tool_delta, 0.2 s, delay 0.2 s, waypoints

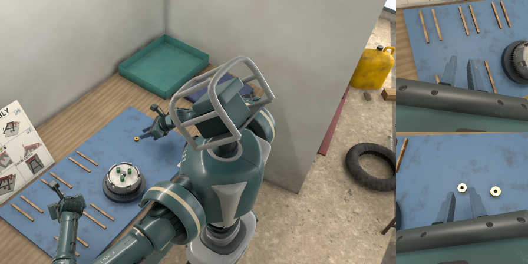R -111 1325 1253, -68 70 19, 27 0 96, 27. L -344 1236 811, -32 75 58, 87 -1 49, 21. Base. Camera 2233, 7 72 69, 100 -9 0

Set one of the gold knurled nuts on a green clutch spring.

R497500532500500500508 L501500500500500500500 B500500500
